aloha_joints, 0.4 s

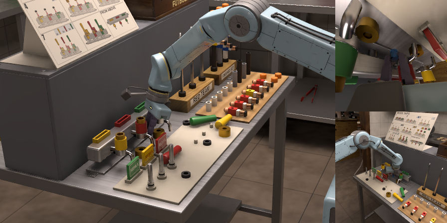R joints 4 64 -9 66 23 52 84, 752 -45 54, 22 25 -94, -76 64 -1, 15. Torso joints 575. Base. Camera 8 1260 741, 42 -82 -39, -89 -44 -4
[0.064, 1.118, -0.165, 1.147, 0.395, 0.910, 1.471, 0.21, 0.575, 0.000, 0.000, 0.000]

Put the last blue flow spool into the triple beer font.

[0.025, 1.013, -0.193, 1.105, 0.279, 1.101, 1.444, 0.13, 0.575, 0.000, 0.000, 0.000]
